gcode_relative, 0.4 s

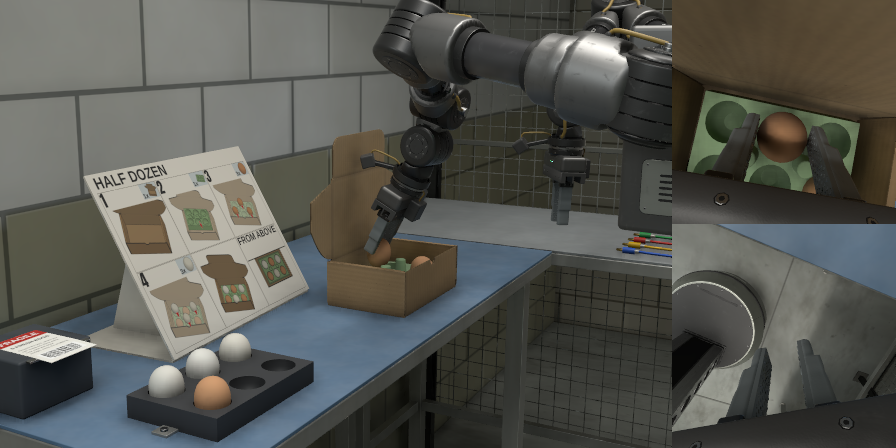R 375 -253 980, 3 2 -100, 63 -78 0, 25. L 618 8 945, 44 4 -89, 9 -100 -1, 44. Base. Camera -229 1340 1308, 57 -80 -20, -82 -58 0

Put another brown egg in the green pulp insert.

T2 G91 G1 X0.7 Y-0.3 Z-30.1 A0.0 B0.0 C0.0 S40.7
